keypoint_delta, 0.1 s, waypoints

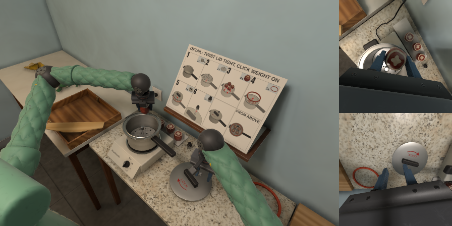R 145 720 437, 0 100 0, -87 0 50, 40. L -121 685 814, 0 95 32, 100 0 2, 53. Camera 1716, 1 66 75, 100 -1 0

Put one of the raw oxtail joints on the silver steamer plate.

R499501499502499503502499503 L485518482496499497507499502
